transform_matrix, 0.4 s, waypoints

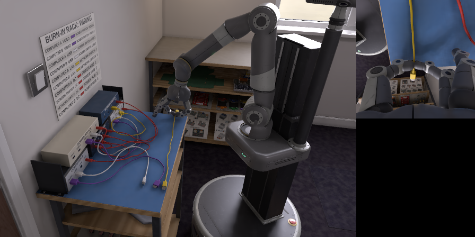R 332 -286 12, 12 -8 -99, 84 -53 14, 0, tips 0 -15 157, 30 96 175, 0 5 160, -30 101 174. Base. Camera 811 855 756, -34 -78 -52, -92 38 3
matrix: 0.536 0.836 0.120 0.332 0.844 -0.530 -0.078 -0.286 -0.002 0.143 -0.990 0.012; gripper: 0.000; thumb: 0.000 -0.015 0.157; index: 0.030 0.096 0.175; middle: 0.000 0.005 0.160; ring: -0.030 0.101 0.174
base: 0.000 0.000 0.000

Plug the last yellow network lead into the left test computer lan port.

gripper: 0.015; thumb: 0.000 -0.020 0.158; index: 0.030 0.125 0.156; middle: 0.000 0.018 0.160; ring: -0.030 0.123 0.159
